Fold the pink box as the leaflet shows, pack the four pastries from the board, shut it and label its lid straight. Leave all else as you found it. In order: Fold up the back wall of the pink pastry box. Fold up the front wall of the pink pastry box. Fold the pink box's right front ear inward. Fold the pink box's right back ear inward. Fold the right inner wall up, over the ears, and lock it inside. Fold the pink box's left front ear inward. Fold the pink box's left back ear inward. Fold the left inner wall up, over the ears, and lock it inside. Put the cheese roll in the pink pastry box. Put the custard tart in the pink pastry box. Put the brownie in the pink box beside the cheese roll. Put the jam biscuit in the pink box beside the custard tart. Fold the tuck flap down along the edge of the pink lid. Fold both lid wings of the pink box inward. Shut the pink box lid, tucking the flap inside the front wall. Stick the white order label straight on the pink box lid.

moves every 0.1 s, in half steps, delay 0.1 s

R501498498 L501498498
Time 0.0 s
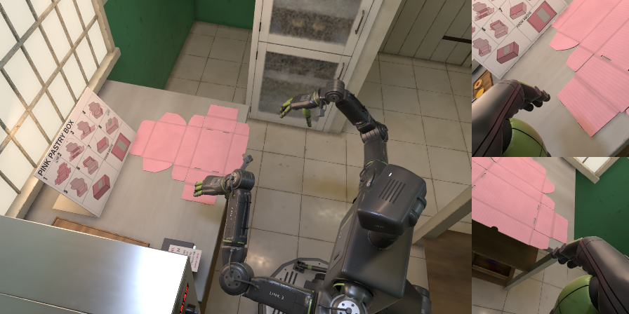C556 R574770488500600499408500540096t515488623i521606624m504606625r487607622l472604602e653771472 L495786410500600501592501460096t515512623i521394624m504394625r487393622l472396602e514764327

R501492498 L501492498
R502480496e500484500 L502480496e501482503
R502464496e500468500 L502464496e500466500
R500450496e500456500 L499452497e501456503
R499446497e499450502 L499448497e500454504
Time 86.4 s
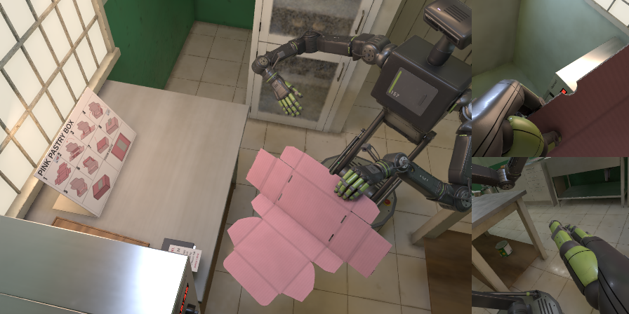C556 R585783531582557504509494401030t556604574i527644597m504653602r482645597l460624585e601758597 L594738388431553451552584516000t515458624i520445625m504446625r488449621l472448609e708767400

B503503492
B508507483
B512512473
B517516463
B521519455
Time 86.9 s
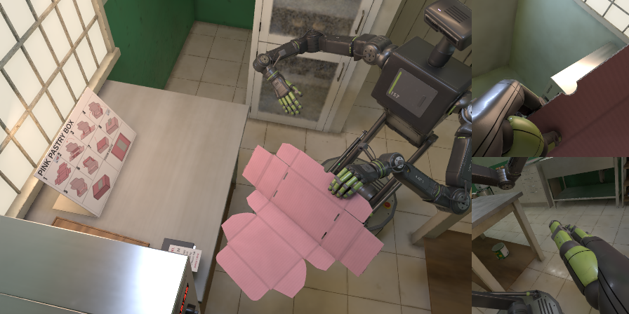C556 R586783533582557499502494400030t556604574i527644597m504653602r482645597l460624585e607758597 L586737390428553455553584513000t515458624i520445625m504446625r488449621l472448609e698767393

B524521447
B527524440
B530526435
B533528430
Lt502479491l500501499 B535529426
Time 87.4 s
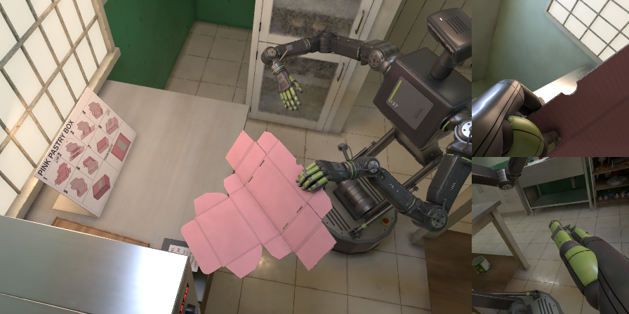C556 R590783538580557481480494402030t556604574i527644597m504653602r482645597l460624585e626758596 L559737399420553472554584501000t515458624i520445625m504446625r488449621l472448609e666767376

B536531422
B536531421
B537531421
B536531422
B535530423
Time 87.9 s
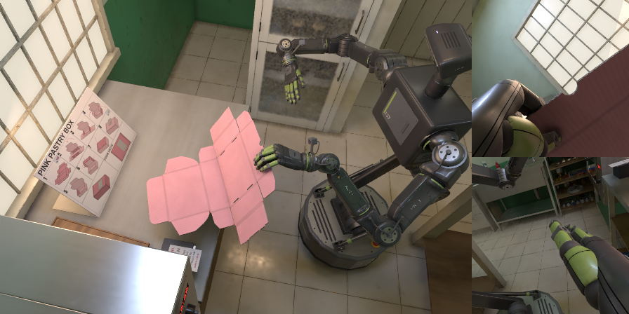C556 R596783544570557458452494412030t556604574i527644597m504653602r482645597l460624585e649758588 L525737420415553497552584485000t515458624i520445625m504446625r488449621l472448608e621767366

B534529427
B532527432
B529525437
B526523443
B522520451
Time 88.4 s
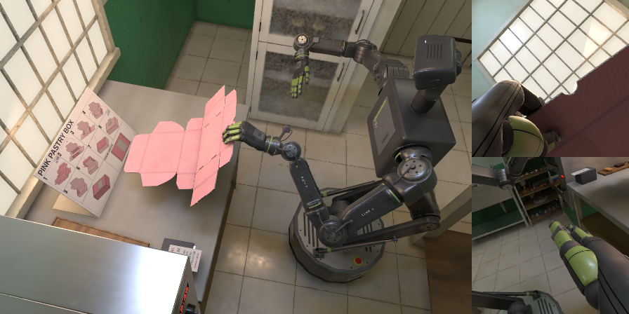C556 R603783547557557441431495428030t556604574i527644597m504653602r482645597l460624585e665757576 L502738446417553520547584472000t515458624i520445625m504446625r488449621l472448608e582767369

B518516459
B514513468
B510510477
B506506487
Ll501502499
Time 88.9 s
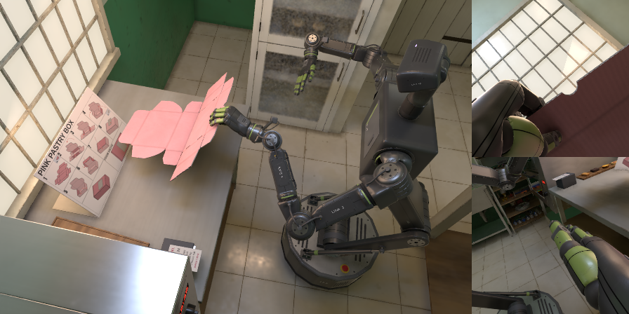C556 R607783548549557434422495438030t556604574i527644597m504653602r482645597l460624585e672757570 L494738461421553530543584466000t515458624i520445625m504446625r488449621l472448608e566767373

hold
hold
hold
hold
L514530494504500504500
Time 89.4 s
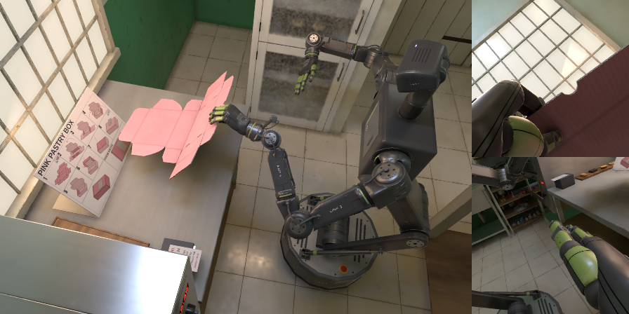C556 R608783548548557434422494438030t556604574i527644597m504653602r482645597l460624585e671757570 L494737461421553531542584466000t515458624i520445625m504446625r488450621l472449608e566767373

L531562491508500506500
L539572490508500506500
L539570490507500508500
L536572491507500508500e563560496
L535574493508500506500e568558499
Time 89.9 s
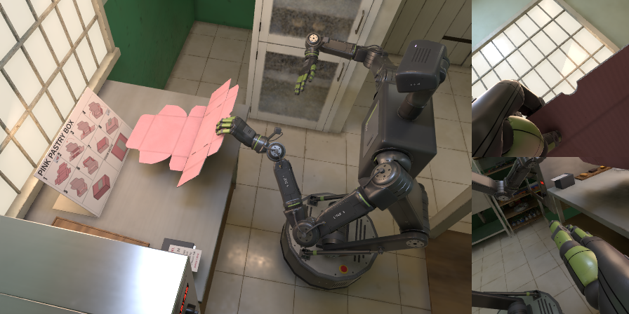C556 R608783548548557434422494438030t556604574i527644597m504653602r482645597l460624585e671758570 L502754459418547533538588471000t515458624i520445625m504446625r488450621l472449608e581784370

L533572492510500507500e573558506
L533570492509498509500
L530564493505498507500
L524558492504500504500
L517552493
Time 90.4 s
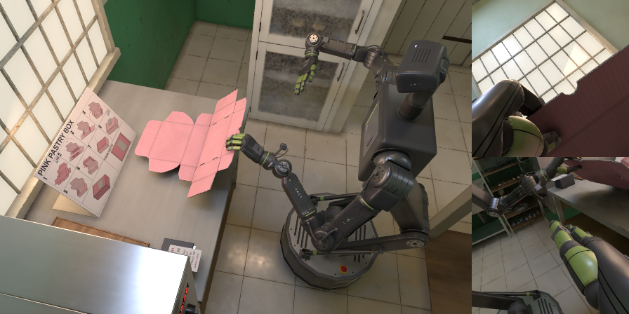C556 R608783548548557434422494438030t556604574i527644597m504653602r482645597l460624585e671758570 L510774458415540536533592477000t515458624i520445625m504446625r488450621l472449608e601798373

L513548496503498504500e545520518
L511544496e537516516
L511542496e532512512
L516540495504498500500
L522538493
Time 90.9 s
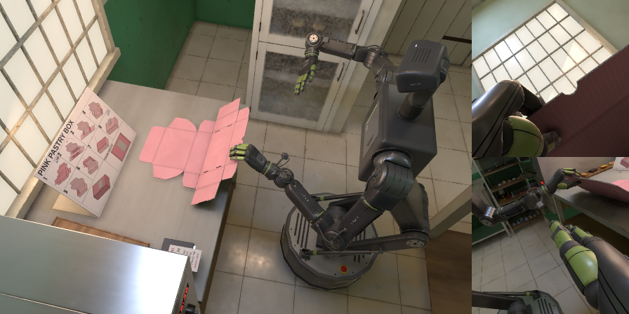C556 R608783548548557434422494438030t556604574i527644597m504653602r482645597l460624585e671757570 L513787457415538536532592479000t515458624i520445625m504446625r488450621l472449608e612802376

L526540493505496498500
L526538493505496498500
L524540492507498499500
L522542493508498502500
L521546495506498505500t502477490i499518491m499500500r501503498
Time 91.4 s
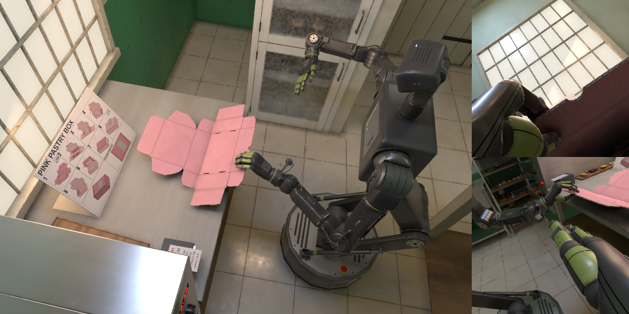C556 R608783548548557434422494438030t556604574i527644597m504653602r482645597l460624585e671758570 L520798456414536536533593484000t515459624i520446624m504446625r488449621l472450608e615802373

L518546496505498507500
L513544496507500508500i498516492
L511542496506500510500i496513493r500503499
L509538496505500512500t500476489i494511495
L508534497505500512500
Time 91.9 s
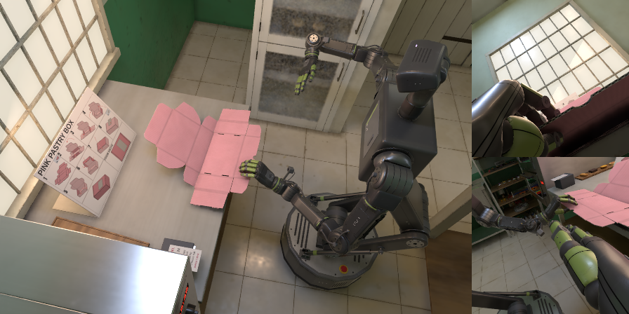C556 R608783548548557434422494438030t556604574i527644597m504653602r482645597l460624585e671758570 L523811455411527536525596490000t516460624i524447624m503446625r488448621l473450608e612801374

L505532498505500512500t501475489i497516493m501502500r501505498
L503528499505500512500t503476490i499518492
L501518498i501518491m501503499l501501500
Lt505475489
L502502496500500500500i499516492
